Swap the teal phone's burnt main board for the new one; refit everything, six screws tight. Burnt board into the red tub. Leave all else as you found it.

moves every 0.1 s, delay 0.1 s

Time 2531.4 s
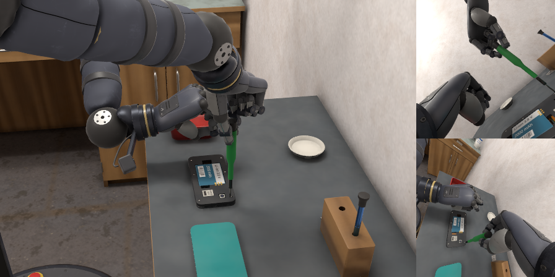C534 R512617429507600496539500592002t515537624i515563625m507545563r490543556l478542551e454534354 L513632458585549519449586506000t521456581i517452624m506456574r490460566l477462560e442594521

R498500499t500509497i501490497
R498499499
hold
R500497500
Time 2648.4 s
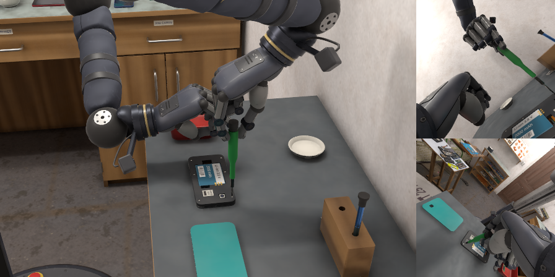C534 R514617429494600505403496476001t514538624i515562625m507545562r490543556l479540552e481540397 L513632458585549519449586506000t521456581i517452624m506456574r490460566l477462560e442594521

hold
hold
R500500500
R500498500
hold
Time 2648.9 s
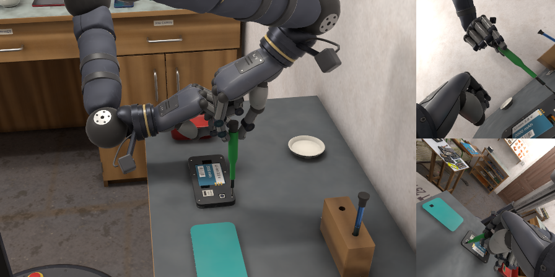C534 R514617429494600505403496476001t514538624i515562625m507545562r490543556l479540552e481540397 L513632458585549519449586506000t521456581i517452624m506456574r490460566l477462560e442594521

hold
hold
R500501500
R500502500
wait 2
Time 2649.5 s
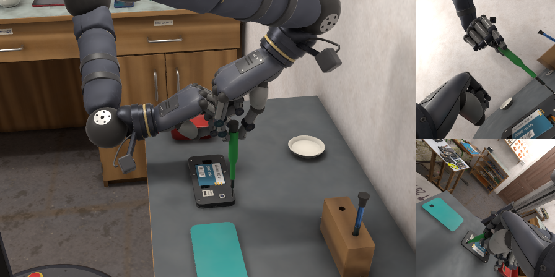C534 R514618429494600505403496476001t514538624i515562625m507545562r490543556l479540552e481540397 L513632458585549519449586506000t521456581i517452624m506456574r490460566l477462560e442594521

R499499501
R499498501
R500498500
hold
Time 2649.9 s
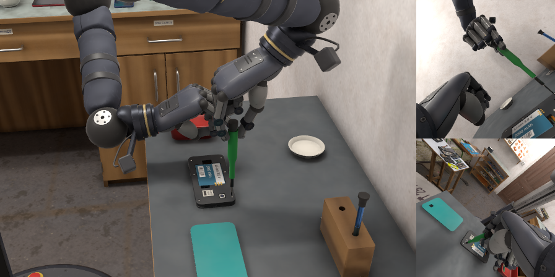C534 R513617429494600505403496475001t514538624i515562625m507545562r490543556l479540552e481540397 L513632458585549519449586506000t521456581i517452624m506456574r490460566l477462560e442594521

hold
R500500500
hold
R500501500
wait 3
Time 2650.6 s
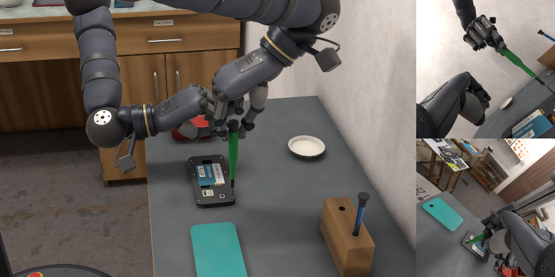C534 R514617429494600505403496476001t514538624i515562625m507545562r490543556l479540552e481540397 L513632458585549519449586506000t521456581i517452624m506456574r490460566l477462560e442594521

R500501500
R500502500
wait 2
R500502500
hold
R500503500
R500503500500501500500
R500503500500507500500e500499498
